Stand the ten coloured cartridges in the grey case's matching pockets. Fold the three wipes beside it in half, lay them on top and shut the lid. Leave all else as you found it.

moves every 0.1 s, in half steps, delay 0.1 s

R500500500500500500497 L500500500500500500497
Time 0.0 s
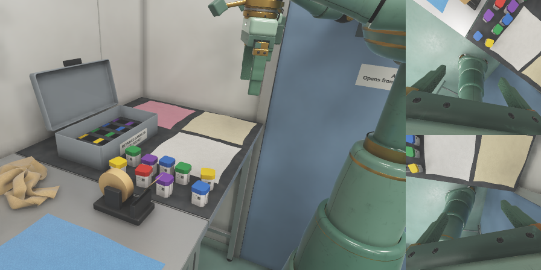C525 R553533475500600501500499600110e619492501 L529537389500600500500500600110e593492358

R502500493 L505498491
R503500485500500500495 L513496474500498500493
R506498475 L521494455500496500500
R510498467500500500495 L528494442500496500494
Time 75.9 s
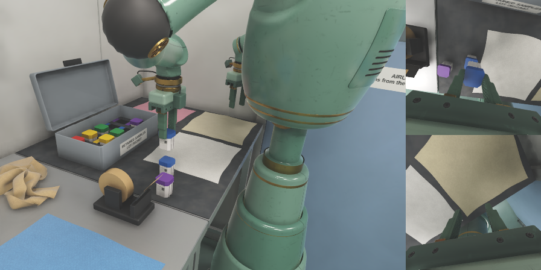C525 R542584500500600500572500570049e611550492 L483583424501600500542500591035e480509353

L445490569501494502500
L445490569500494500500
L445492569500496500500
L445494569501498502500
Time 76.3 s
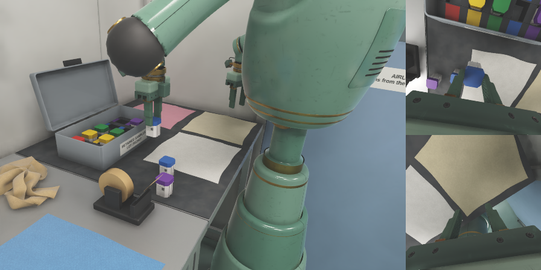C525 R542584500500600500572500570049e611550492 L472581437501600500538500592035e477518365

L445494569501498502500e489530573
L445496569e490526574
L445498569e490520577
L447500568
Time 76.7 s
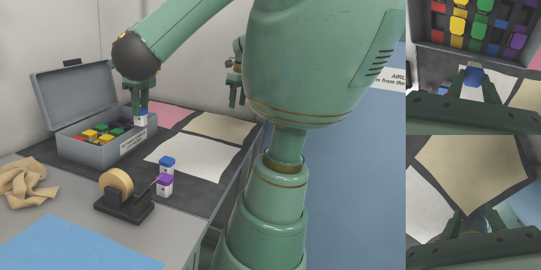C525 R542584500500600500572500570049e611550492 L458581454501600500537500593035e473525381

L447502568
L447510565
L453522557
L472542535
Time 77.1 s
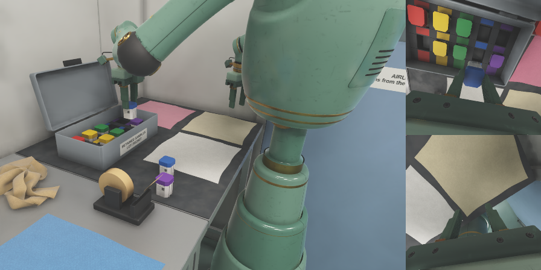C525 R542584500500600500572500570049e611550492 L447582468501600500537500593035e471527399

L490556513
L497552500
L500540497
L502522496
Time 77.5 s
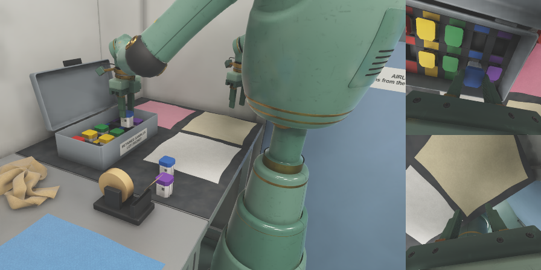C525 R542584500500600500572500570049e611550492 L444593472501600500537500593035e473529407

hold
hold
L500500500
hold
hold
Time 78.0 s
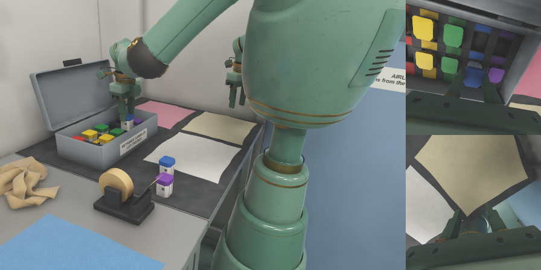C525 R542584500500600500572500570049e611550492 L444594471500600500537500593035e474529407

L502502499
L502504499
L503508500500502500500
L503510500
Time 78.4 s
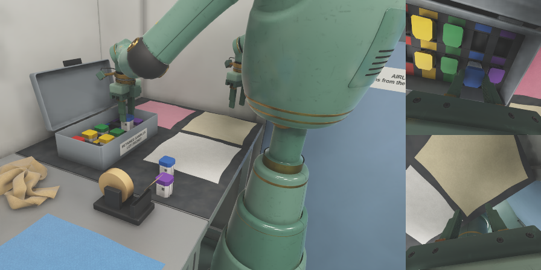C525 R542584500500600500572500570049e611550492 L444595471500600500537500593035e474530407

L502510499
L502510499
L502512499
L500512500
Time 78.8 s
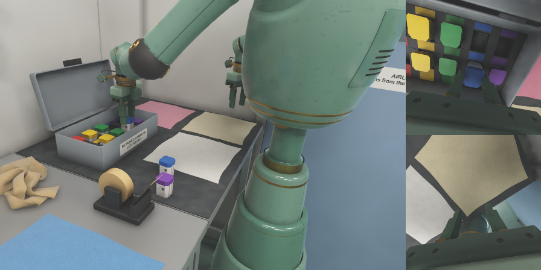C525 R542584500500600500572500570049e611550492 L444597471500600500537500593035e475530407

L500510500
L500510500
L502510499
L502510499
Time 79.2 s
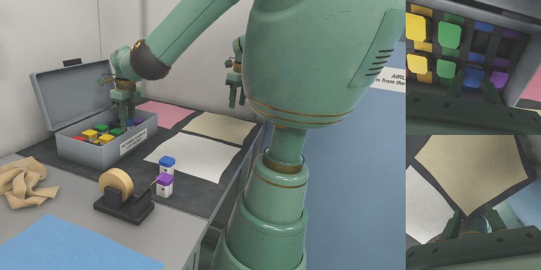C525 R542584500500600500572500570049e611550492 L444600471500600500537500593035e476531408

L500510500
L500510500
L500508500
L502506499
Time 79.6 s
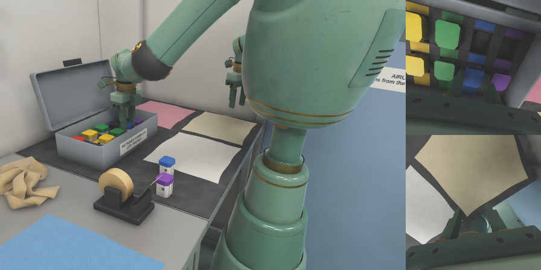C525 R542584500500600500572500570049e611550492 L444603471500600500537500593035e476531409

L502504499
hold
L500500500
hold
L500500500500500500510
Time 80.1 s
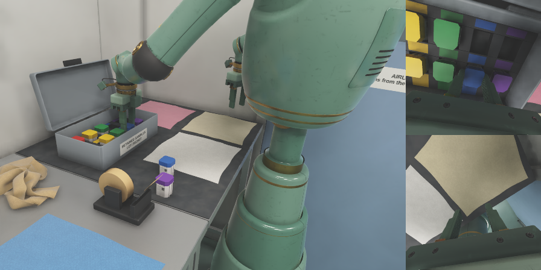C525 R542584500500600500572500570049e611550492 L445604471500600500537500593035e476531409

L500500500500500500507
hold
hold
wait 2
L500482500
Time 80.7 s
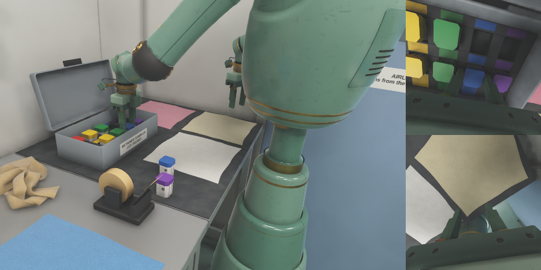C525 R542584500500600500572500570049e611550492 L444604471500600500537500593042e476531409

L500462500
L502446499
L507438492
L520444474
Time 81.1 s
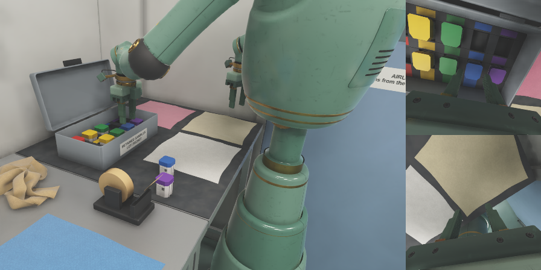C525 R542584500500600500572500570049e611550492 L445595471500600500537500593042e475530407

L534458455
L545476441499502498500
L550494435499502498503
L552502433
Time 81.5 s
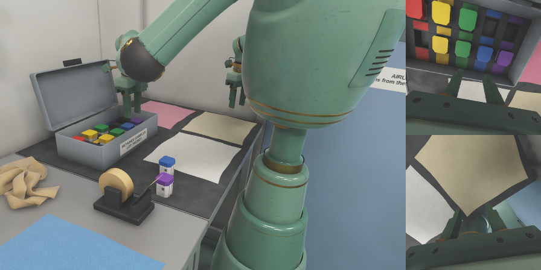C525 R542584500500600500572500570049e611550492 L452587461500600500538500592043e474528394

L553502432
L553502432499502498500e517488428
L553502432
L553502432
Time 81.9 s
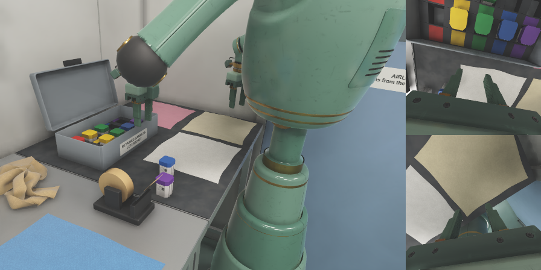C525 R542584500500600500572500570049e611550492 L464587447500600500539500592045e477526378

L553502432499502498500
L552502433
L552502433499502498503
L552504433
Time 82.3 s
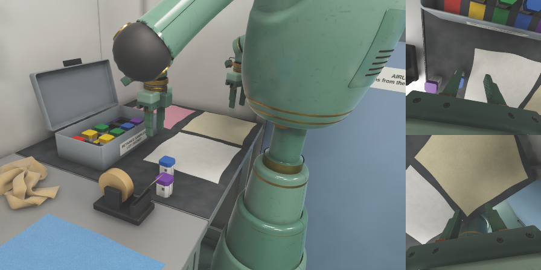C525 R542584500500600500572500570049e611550492 L475588432500600500540500591045e480520363

L547510437e517464448
L536526451
L524542469500500500500
L512544486
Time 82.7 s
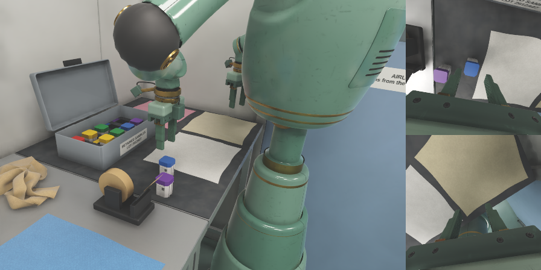C525 R542584500500600500572500570049e611550492 L484592421500600500541500591048e483513353

L505534496
L502518499
L500506500
hold
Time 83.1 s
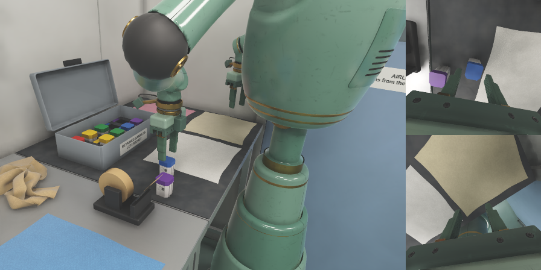C525 R542584500500600500572500570049e611550492 L485598419500600500541500591048e486516353

hold
L501504502500502500500
L500512503
L498522501
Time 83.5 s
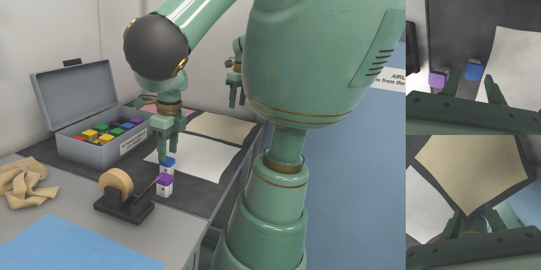C525 R542584500500600500572500570049e611550492 L485599420500600500542500591048e487516353

L498526501
L500522500
L500514500
L500508500
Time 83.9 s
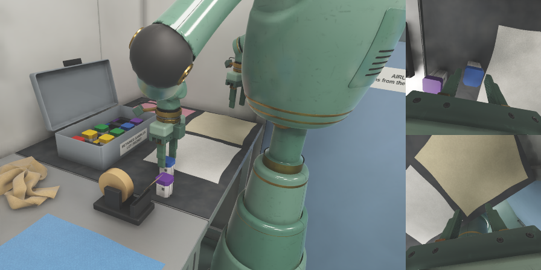C525 R542584500500600500572500570049e611550492 L485604420500600500542500591048e488519354

hold
hold
hold
L502498499502502499483
hold
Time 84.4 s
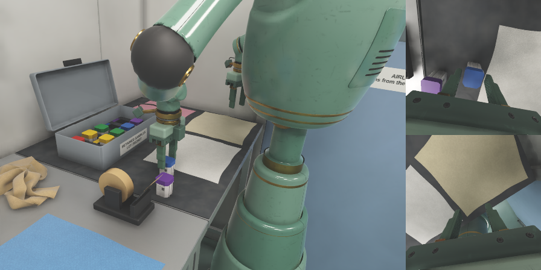C525 R542584500500600500572500570049e611550492 L485605420500600500542500591048e489520355

L500500500500500500500
hold
hold
L500500500501500502494
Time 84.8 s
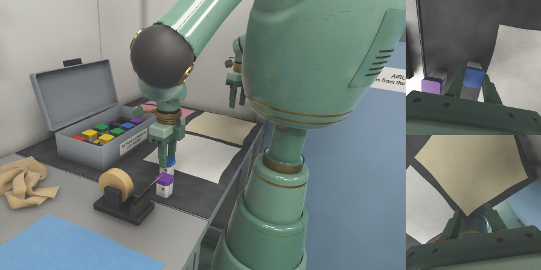C525 R542584500500600500572500570049e611550492 L485605420500600500542500591035e489519354

hold
L500500500500500500500
hold
hold
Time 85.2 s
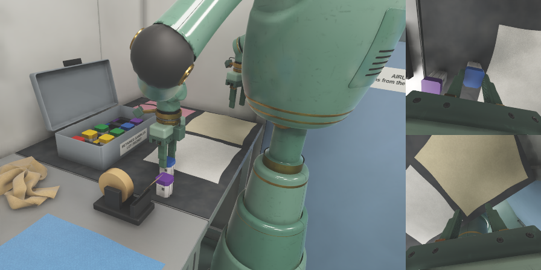C525 R542584500500600500572500570049e611550492 L485605420500600500542500591035e489519354

L500482500
L500460500
L500442500
L497434502
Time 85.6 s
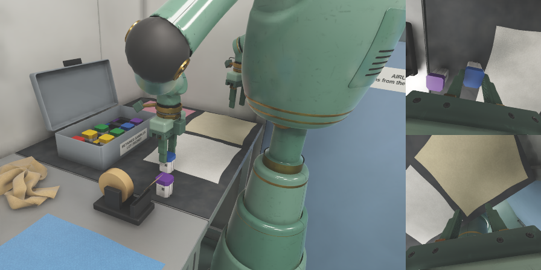C525 R542584500500600500572500570049e611550492 L485599420500600500542500591035e487517353

L484436518500498500500
L466444535500496500500
L453458550499496498500
L446472558499496498500
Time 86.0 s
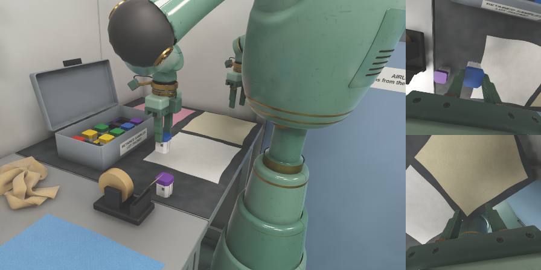C525 R542584500500600500572500570049e611550492 L481587424500600501541499591035e481512354

L443478560500494500500
L442480562
L442484562500496503500
L442488562
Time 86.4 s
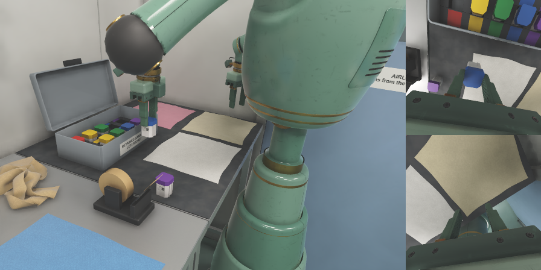C525 R542584500500600500572500570049e611550492 L467581438500600500537500593035e476518365

L440492563e487528567
L440496563e489526570
L442498562e487518571
L440498560e489512573
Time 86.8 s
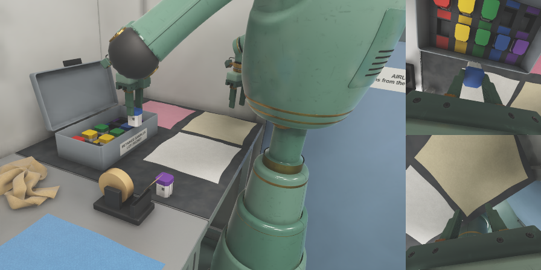C525 R542584500500600500572500570049e611550492 L454580452500600500536500593035e473523380

L439498561
L440500563
L442500562
L442500562
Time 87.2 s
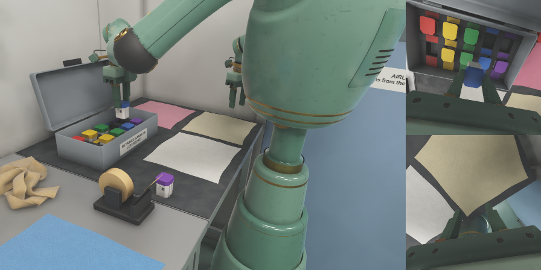C525 R542584500500600500572500570049e611549492 L441580465500600499536500593035e470525397

L444510558
L450526550
L470544529
L487554510
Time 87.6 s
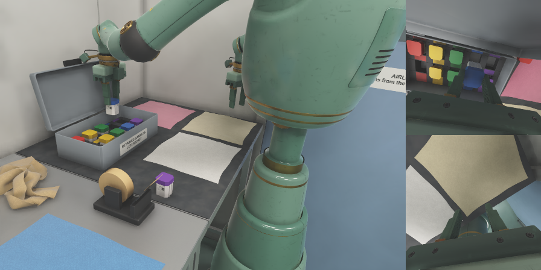C525 R542584500500600500572500570049e611549492 L431583476501600499536500593035e468522415

L497550500
L500540497
L502522499
L502508499
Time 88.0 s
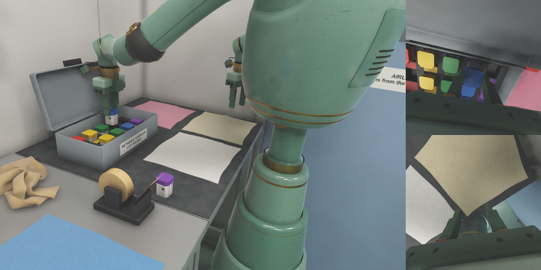C525 R542584500500600500572500570049e611549492 L429593477500600500536500593035e471523420

hold
hold
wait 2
L500500500
L502502499
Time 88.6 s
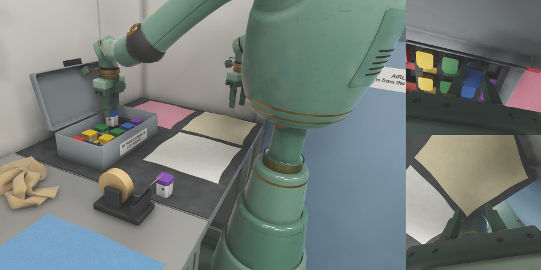C525 R542584500500600500572500570049e611549492 L429594477500600500536500593035e471523420

L503506500
L503510500
L503510500
L501510502
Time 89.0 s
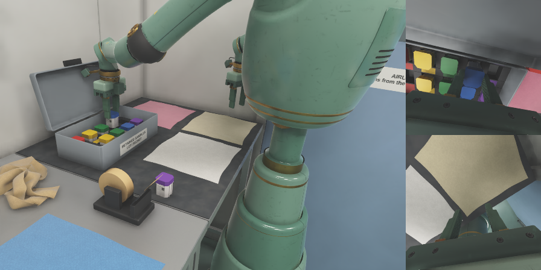C525 R542584500500600500572500570049e611549492 L429596477500600500536500593035e471524421

L500510500
L500510500
L502510499
L502510499
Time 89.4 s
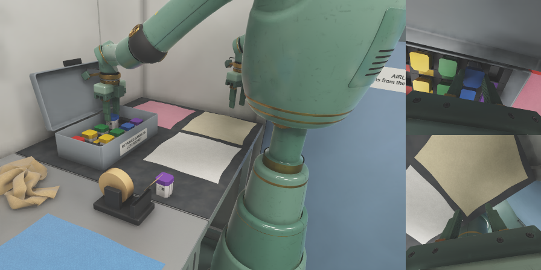C525 R542584500500600500572500570049e611549492 L429598477500600500536500593035e472524422

L500510500
L500510500
L500510500
L500510500
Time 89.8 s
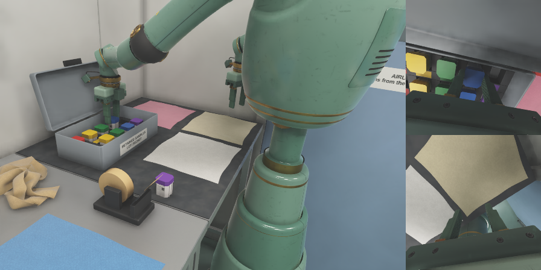C525 R542584500500600500572500570049e611549492 L429601477500600500536500593035e472524423

L500510500
L503508500
L503508500
hold
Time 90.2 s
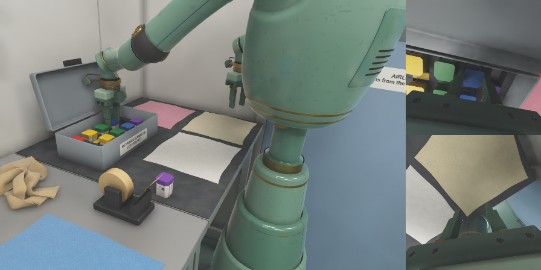C525 R542584500500600500572500570049e611549492 L430603477500600500536500593035e473524424

hold
hold
L499500498
L499500498500500500510
L500498500500500500507
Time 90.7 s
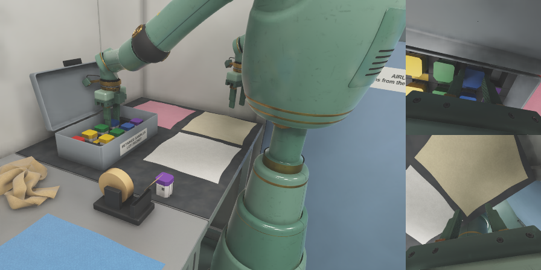C525 R542584500500600500572500570049e611549492 L429604477500600500536500593035e473524425

hold
hold
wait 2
L502482499
L502462499
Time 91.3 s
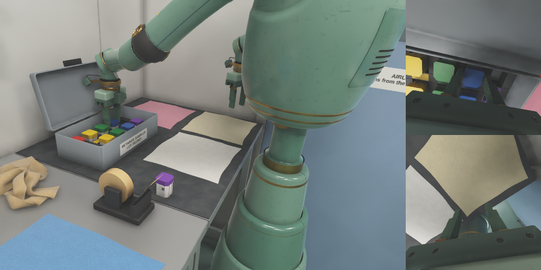C525 R542584500500600500572500570049e611549492 L429603477500600500536500593042e473524425

L502446499
L505436493
L519446472
L534462450499502498500
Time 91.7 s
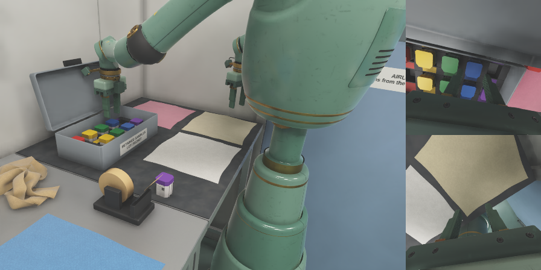C525 R542584500500600500572500570049e611549492 L430593477499600500536500593042e471524418

L546482436
L549496430500502497500
L549502430
L551504432499502498503
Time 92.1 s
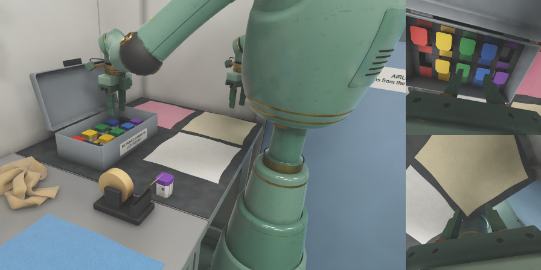C525 R542584500500600500572500570049e611549492 L439588464499600500538500593042e472527400

L551504429499502498500
L551504429
L551504429500502497500
L549504430
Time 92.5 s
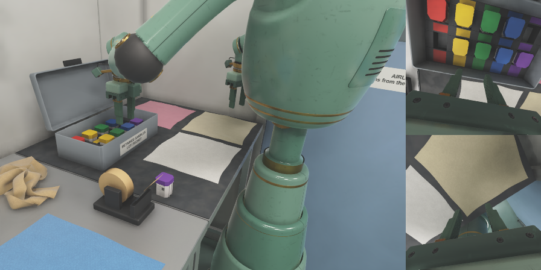C525 R542584500500600500572500570049e611549492 L449588449499600500539500592045e475526382

L551504429499502498500
L551504429499502498500
L549502430
L548504429
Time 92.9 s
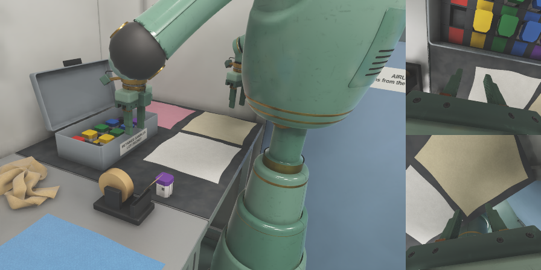C525 R542584500500600500572500570049e611549492 L459589436499600500540500592045e477519365

L548504429499502498500
L549504430
L549502430500502500500e506440452
L551502429e502434458
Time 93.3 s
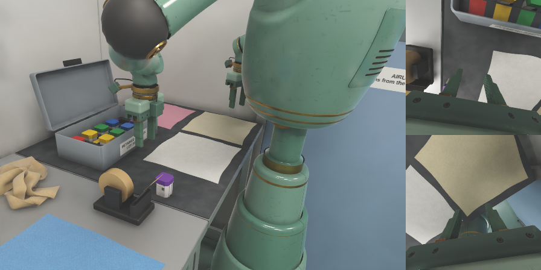C525 R542584500500600500572500570049e611549492 L469589421500600500541500591045e479507352

L548502429499502498500e494430469
L546506433
L541518445499502498500
L530528458
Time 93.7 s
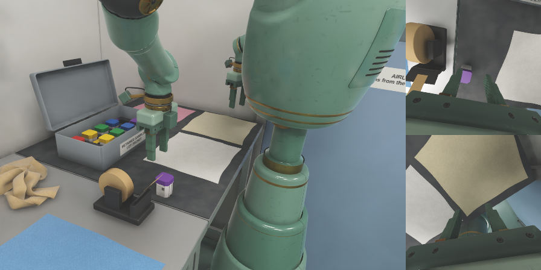C525 R542584500500600500572500570049e611550492 L480590405500600500543500590045e478493345

L519534475
L508532488500500500500
L503518498
hold
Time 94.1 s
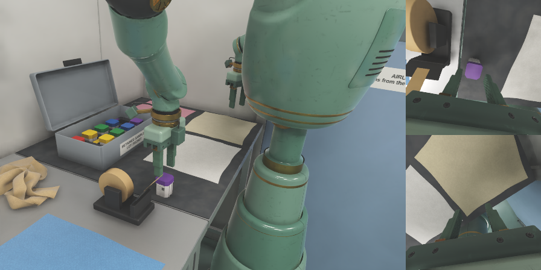C525 R542584500500600500572500570049e611550492 L486597398500600500543500590045e482495343

hold
hold
L500506500
L498514501
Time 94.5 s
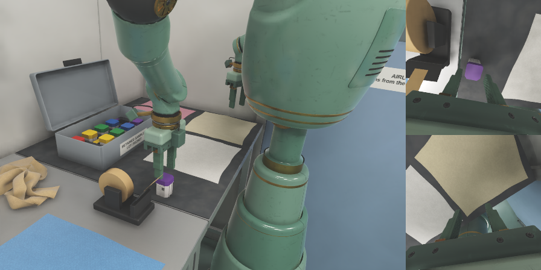C525 R542584500500600500572500570049e611550492 L486598398500600500543500590045e483496343

L498522501501500502500
L498528501
L501524502
L501514502
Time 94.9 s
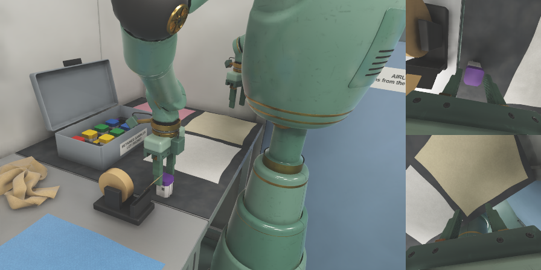C525 R542584500500600500572500570049e611550492 L486603398500600500543500590045e486500343

hold
L500502500
L500500500
hold
L500498500500500500486
